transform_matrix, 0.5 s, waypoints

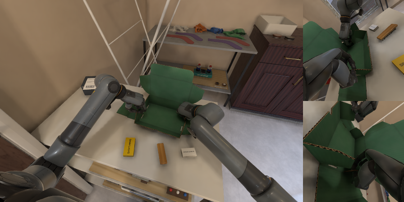R 601 -16 833, 42 -14 -90, 45 89 7, 0, tips 13 38 106, 24 51 109, 6 45 64, -14 43 56. L 526 218 872, 11 -2 -99, -38 92 -6, 0, tips 17 -37 108, 24 -52 110, 6 -44 75, -13 -40 66. Base. Head 17 45. Camera 125 24 1384, 68 21 -70, 29 -96 0
right matrix: -0.787 0.450 0.421 0.601 0.435 0.890 -0.138 -0.016 -0.437 0.075 -0.896 0.833; gripper: 0.000; thumb: 0.013 0.038 0.106; index: 0.024 0.051 0.109; middle: 0.006 0.045 0.064; ring: -0.014 0.043 0.056
left matrix: -0.920 -0.376 0.107 0.526 -0.380 0.925 -0.019 0.218 -0.091 -0.058 -0.994 0.872; gripper: 0.000; thumb: 0.017 -0.037 0.108; index: 0.024 -0.052 0.110; middle: 0.006 -0.044 0.075; ring: -0.013 -0.040 0.066
base: 0.000 0.000 0.000
head: 0.299 0.782

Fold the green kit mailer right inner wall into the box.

right matrix: -0.794 0.454 0.404 0.602 0.431 0.889 -0.153 -0.018 -0.428 0.052 -0.902 0.819; thumb: 0.021 0.058 0.096; index: 0.022 0.031 0.094; ring: -0.013 0.043 0.056
left matrix: -0.891 -0.444 0.091 0.535 -0.448 0.894 -0.019 0.218 -0.073 -0.057 -0.996 0.868; thumb: 0.021 -0.056 0.096; index: 0.023 -0.033 0.094; middle: 0.006 -0.044 0.070; ring: -0.013 -0.040 0.061
